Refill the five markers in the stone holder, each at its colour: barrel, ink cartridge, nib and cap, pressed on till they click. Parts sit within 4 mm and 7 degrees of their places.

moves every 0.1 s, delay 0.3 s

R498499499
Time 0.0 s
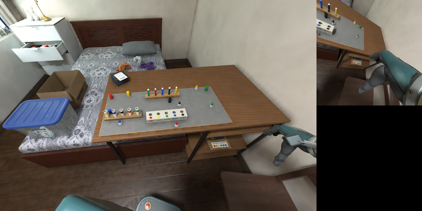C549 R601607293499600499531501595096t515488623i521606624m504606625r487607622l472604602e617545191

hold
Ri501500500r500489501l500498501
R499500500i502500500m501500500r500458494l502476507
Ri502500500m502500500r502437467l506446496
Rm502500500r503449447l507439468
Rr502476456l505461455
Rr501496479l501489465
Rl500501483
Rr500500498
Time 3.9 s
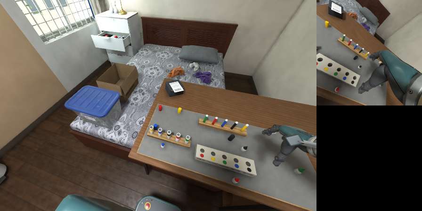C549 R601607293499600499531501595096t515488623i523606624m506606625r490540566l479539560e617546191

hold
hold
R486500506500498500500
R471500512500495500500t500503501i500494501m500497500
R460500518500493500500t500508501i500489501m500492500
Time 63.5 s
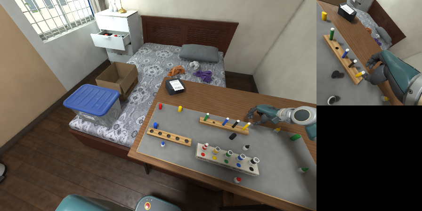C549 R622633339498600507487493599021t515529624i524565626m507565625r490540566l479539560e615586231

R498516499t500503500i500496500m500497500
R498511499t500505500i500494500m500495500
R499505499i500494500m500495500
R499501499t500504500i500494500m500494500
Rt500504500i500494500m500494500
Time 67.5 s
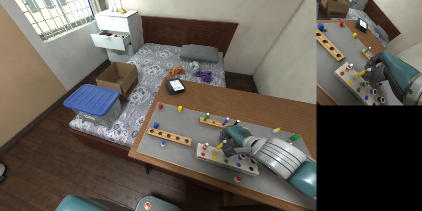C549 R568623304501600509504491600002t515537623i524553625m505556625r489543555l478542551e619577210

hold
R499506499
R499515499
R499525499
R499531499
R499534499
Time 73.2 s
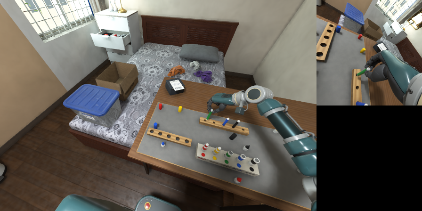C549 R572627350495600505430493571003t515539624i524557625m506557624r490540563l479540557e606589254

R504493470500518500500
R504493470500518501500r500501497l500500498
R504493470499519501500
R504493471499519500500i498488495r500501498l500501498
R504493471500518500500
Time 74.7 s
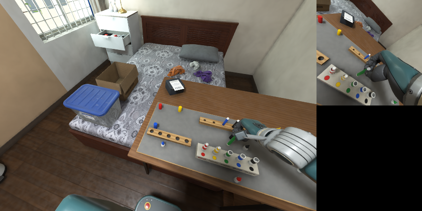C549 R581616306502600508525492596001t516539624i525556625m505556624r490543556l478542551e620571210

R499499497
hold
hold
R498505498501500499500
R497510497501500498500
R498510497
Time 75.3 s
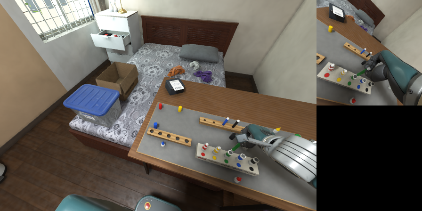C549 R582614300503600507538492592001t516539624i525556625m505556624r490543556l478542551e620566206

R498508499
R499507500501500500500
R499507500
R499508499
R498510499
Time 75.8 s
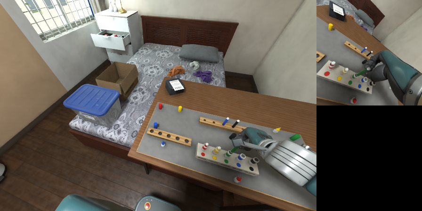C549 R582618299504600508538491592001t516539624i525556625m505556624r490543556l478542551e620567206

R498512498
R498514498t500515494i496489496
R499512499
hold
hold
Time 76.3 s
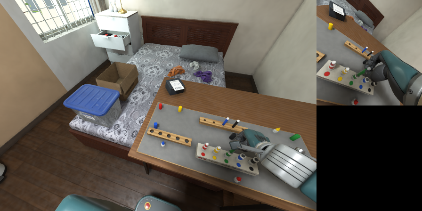C549 R582622300505599510538489592001t516540623i525556625m505557624r490543556l478542551e620568205

R499516499i497487495
R499525499
R499529498t502518493i498489496
R499530498
R499531498
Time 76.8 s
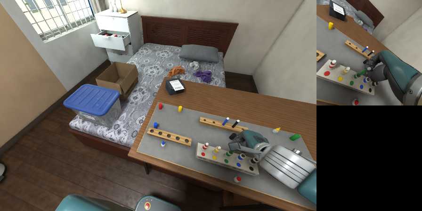C549 R582625300505599510538489592001t515540623i524556625m505556624r490543556l478542551e620570206

R499530499
R499528499
R499525499
R499519499
R499514499
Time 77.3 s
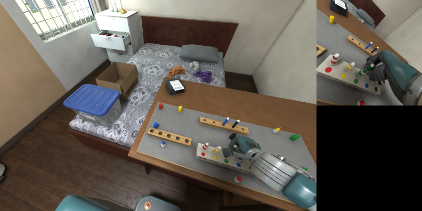C549 R582636300504599510538489592000t516546621i526557626m505552622r490543556l478542551e619574206

hold
hold
R500508499t501506498i498496499m500498500
R500502499t501500500i500499500m500500499
R500501500t500499500i500501500m500501500
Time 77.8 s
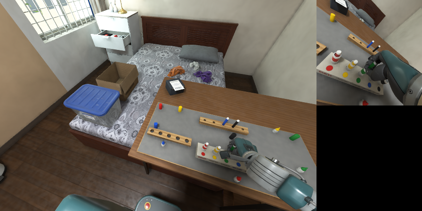C548 R582639300505599511538488592000t516546621i525554624m505550621r490543556l478542551e619576207

Rt500498500i500502500m500501500
Rt500498500m500502500
Rt500497500i500504500m500503500
Rt499488502i499511501m500513502r500498504l501498502
Rt499481502i500519500m502523503l500499502
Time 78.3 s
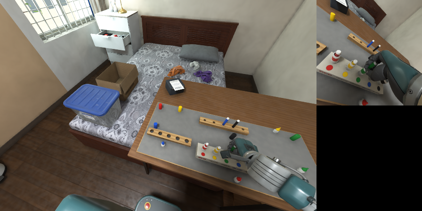C549 R582639299504599509538490592000t516545622i526555625m504552622r490543556l478542551e619575206

Rt499480502i497524500m502528503r500498507l500499504
Rt499486501i497522500m503527502r500500504l500499503
Rt500492501i496516500m504520502r500500504l501497504
Ri495510500m504514501l501498503
Rt500498500i496501500m504504501r500500502l501500504
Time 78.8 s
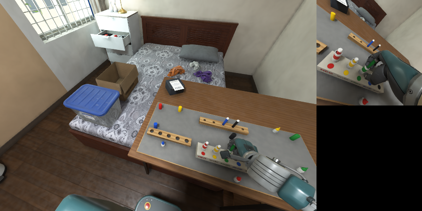C549 R582639299504600509538490592027t515528624i526570624m504569623r490541560l478541553e619576206

Ri501492501m499490501r500500502
Ri502490501m498487501
Ri502492501m498489500r500499501
hold
hold
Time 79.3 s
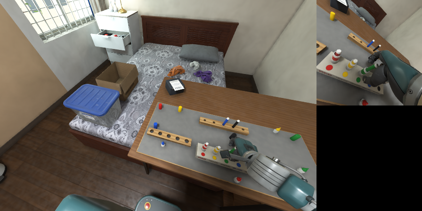C549 R582639299504600509538490592049t515520624i521582624m508586625r490541565l479539559e618576206

hold
hold
hold
hold
R499490500
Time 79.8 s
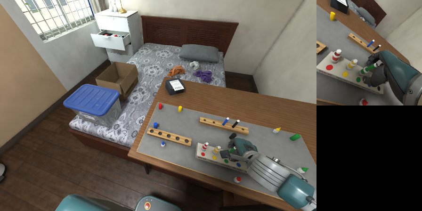C549 R582639299504600509538490592040t515519624i523574625m506575625r490540566l479539560e618576206

R499479500
R499471499
R499469499499500500500t500501500i500497500m500497500
R499472502497500501500t500506500i500495500m500495500
R499478503494500502500t500509500i500495500m500495500
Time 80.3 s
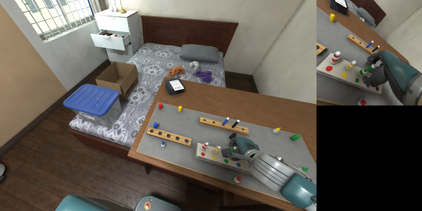C549 R582635299504600509538490592040t515519624i523574625m506575625r490540566l479539560e619574205

R500486503493500503500t500504500i500495500m500495500
R500492503494500503500t500503500i500495500m500495500
Ri500499500m500499500
Rt501509498i500496499m500496499r500500499l500500499
Rt500501500i500499500m500499500r499500500l500499500
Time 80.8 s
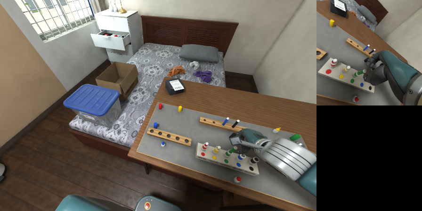C549 R582622300501600502538498592028t515526624i523569625m506569625r490540566l479539560e620571208

Rt500506499i500495499m500496499r500500499l500500499
Rt499499501i500499500m500498500r500500501l500500501
R499502500t500502500i500496500m500496500e501494499
R499505501t500502501m500496501e501496499
R500504501t500503500i500497500m500496500
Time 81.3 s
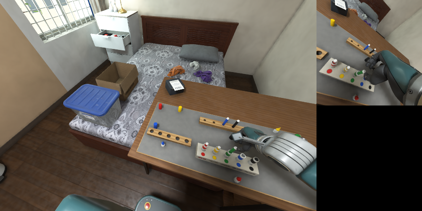C549 R582622300500600499538501592019t515530624i523564625m506565625r490540565l479539559e620571209

Rt500503500i500496500m500495500
Rt500504500i500496500m500495500
R498500500i500496500m500495500
R498502500t500504500i500496500m500495500
R499505500t500504500i500496500m500495500
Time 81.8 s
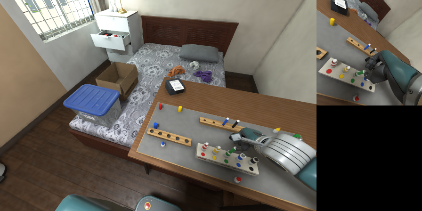C549 R582623301500600499538501592011t515534624i523560625m506559625r490540566l479539560e620571209

R499507499t500504500i500496500
R498508499t500504500i500496500
R498512499i500499500
R499517499t500506498i499497499m500497499r500500499l500500498
R499523498t501513495i499494498m500496499r500500497
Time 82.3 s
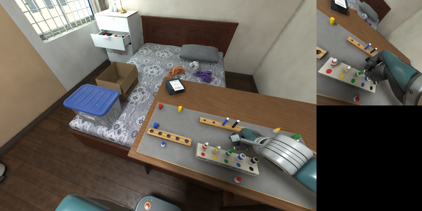C549 R582625301500600499538501593000t515539624i524553625m506551625r490540566l479539560e620572209

R499527498t501517493i498492497m500495498l501500497
R499526498r500500497
R499524498r500500497l501501497
R499518499r500500497
R499512499r500500497l500500498
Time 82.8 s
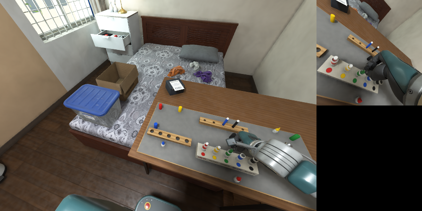C549 R583632301500600500538500593000t516543623i524551625m506546622r490540564l479539558e620574210

Rr500500497l500500498
Rl500500498
R500508499i498493497m499497499r500500498
R500496501t500507497i499498498m500502501r500500501l500500501
R501482505499499501500t499495500i500507500m501512503r500500502l500499504
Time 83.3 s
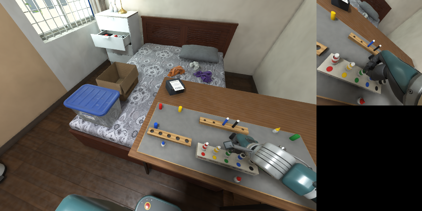C549 R583636301500600500538500593000t516543623i523551625m506546622r491540559l479540554e620576210

R503476515501494500500t499486501i501513500m501518502r499501505l500499503
R505480523502489500500t499485502i501512501m500516502
R508489532502485500500t499489501r500500504l500500502
R511496539502483500500r500500502
R512499543503481500500r500500502
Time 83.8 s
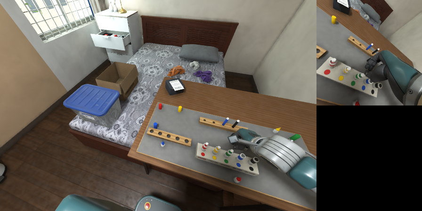C549 R583629305500600500532500595009t515535624i524560625m507560625r490540562l478539556e619574210

R512500542503481500500r500500502l501500502
R512500538503482499500
R511501536503482499500
R510505536503483499500
R510509536502485500500
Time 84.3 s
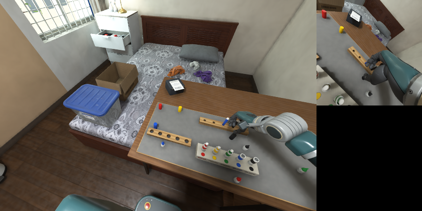C549 R590628326498600503500497600022t515528624i524565626m506565625r490540566l479539559e618580221

R509512531502487500500
R507512524502490499500
R503508512501495499500
R500502503
R499499499
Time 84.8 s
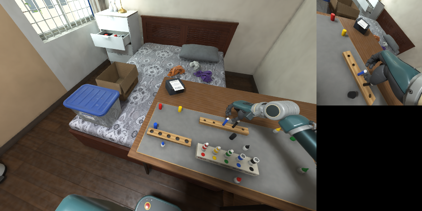C549 R595632345497600506472493596022t515528624i524565626m506565625r490540566l479539560e614586236

hold
R499501499
R500507499
R500513499
R499516499501500499500e499503500
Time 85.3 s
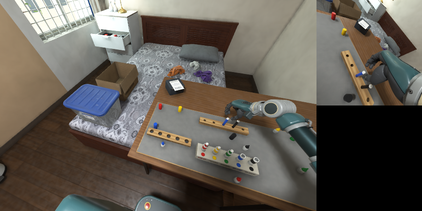C549 R596634347497600506469493595022t515528624i524565626m506565625r490540566l479539560e613587240

R499516499t500503500i500496500m500497500
R499510499t500505500i500494500m500495500
R499505499i500494500m500495500
R499501500t500504500i499493500m500495500
Rt500504500i499493500m500495500
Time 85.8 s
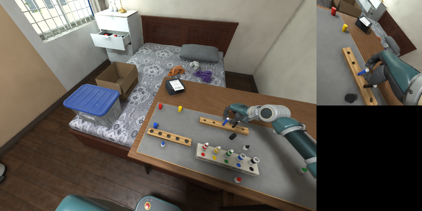C549 R597641347498600507469493595019t515529624i524563626m506564625r490540566l479539560e612589239

Rt500504500i500493500m500495500
R498497499t500499500i500498499m500494500
R498485499t500502499i500496498m500499499
R499472497t501511497i498494498m500497498r500500498l500500499
R499466490500502500500t502520493i498491497m499495496r500500497l500500497
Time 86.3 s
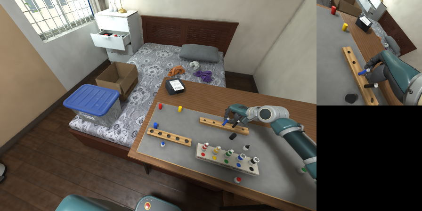C549 R597642347498600507469492595007t515534625i524555627m506557626r490540566l479539560e612589240

R498468482499506500500t503523492i497489496m499491496
R497476479500511500500t503520492m499490495r500500497l501500497
R497486479500515500500t503519493i497489496r500500497l501501498
R497492476500517501500i497489495m500489495r500500497l501501498
R497492472500518500500r500500497l500500498
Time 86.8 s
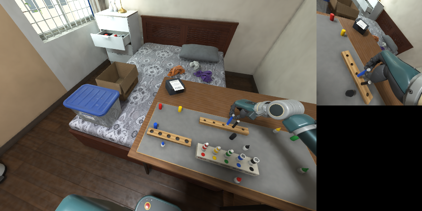C549 R597627342499600507475493597002t515537624i524553626m506556625r490540564l479539557e615584235

R497492469500518500500
R497492469500518500500i497490496r500501497l500500498
R497492469500518500500
R497492469500518500500
R497492470500518501500r499501498l500501499
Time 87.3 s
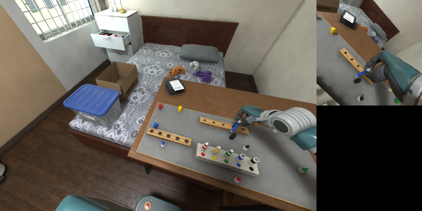C549 R596623328501600508507492599002t515537624i524552625m507556625r490540560l479539554e619578222

R497493470499518501500
R497492470499518500500
R498492469500518500500r500501499l500501499
R498492470500517500500
R497493471499516500500
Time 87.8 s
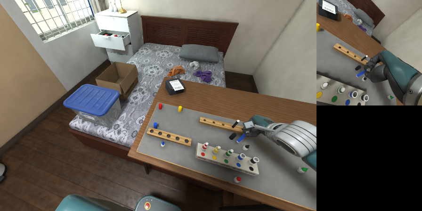C549 R595619312503600507540492591002t515537624i525552626m507556625r490542557l478541552e620571211

R497494476499514500500
R498496483500510500500
R498498491500505500500
R498499497
hold
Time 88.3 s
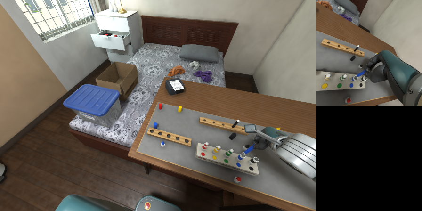C549 R595615297505600506565492576002t515537624i525552626m507556625r490542556l478542551e620565205

R499499500
R499500500
R498504500501500499500
R497509501
R497509501501500499500
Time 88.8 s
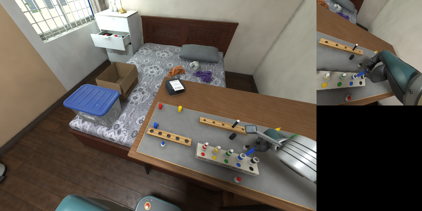C549 R595615296505600506567492574002t515537624i525552626m507556625r490542556l478542551e620564204

R498507500
R499507499
R499507499
R498508500
R498509499
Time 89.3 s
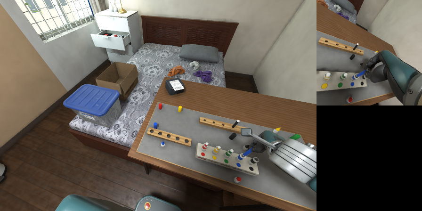C549 R595619296507600507567490574002t515537624i525552626m507556625r490542556l478542551e620566204

R498511498t504519493i496489496m498489494r500501500
R499513498
R499513499
hold
hold
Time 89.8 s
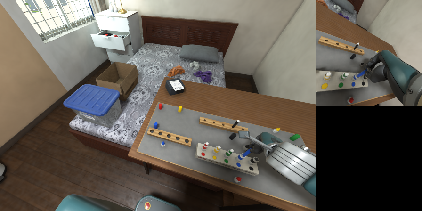C549 R595622297507599508567489574001t515538624i524552626m506556625r490543556l478542551e621567205

hold
R499501498t500517493
R499496498
R499491500
R498487500t499514495i498491496m501491496
R498486499t498511496i498493497m501492497
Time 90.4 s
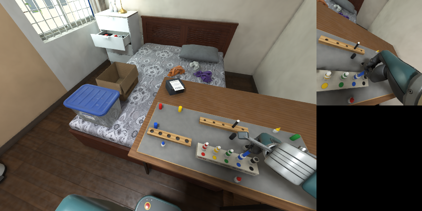C549 R595622296507599508567490574000t517538624i524551626m504555624r490543556l478542551e620567204

R498487499
hold
R499498500
hold
hold
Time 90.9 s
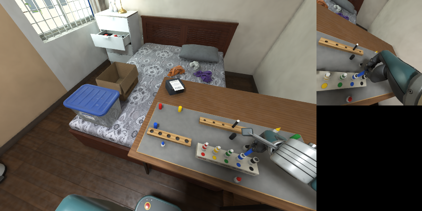C549 R595617296507600507567490574001t516537624i524551625m505556625r490543556l478542551e620565204

R498499499
hold
hold
R498504500501500498500
R498509500501500496500
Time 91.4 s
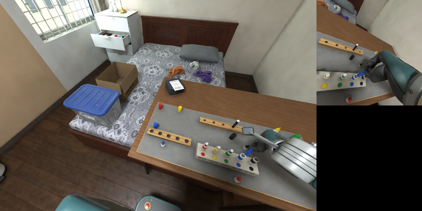C549 R595616296506600507567490574001t515537624i524551625m505556625r490543556l478542551e620565204

R497510500501500496500
R498508500501500497500
R498507499t498512496m500491495
R498507499
R499508500
